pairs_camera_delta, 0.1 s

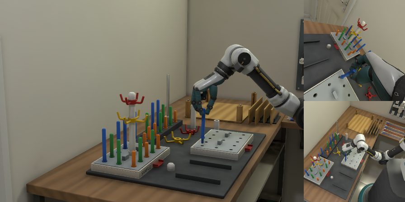R 180 34 1558, -5 97 22, -99 -3 -11, 5, tips 15 35 125, 24 55 127, 7 55 125, -10 41 61, -21 40 55. Base. Camera 541, 0 -98 -22

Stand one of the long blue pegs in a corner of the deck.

position x=+0 y=+7 z=+2 grip=-5 thumb thumb_x=+1 thumb_y=+3 thumb_z=-1 index index_x=-1 index_y=-4 index_z=-2 middle middle_x=+0 middle_y=+0 middle_z=+0 ring ring_x=+0 ring_y=-1 ring_z=+1 little little_x=+0 little_y=+0 little_z=+1 | base forward=+0 left=+0 turn_left=+0.0
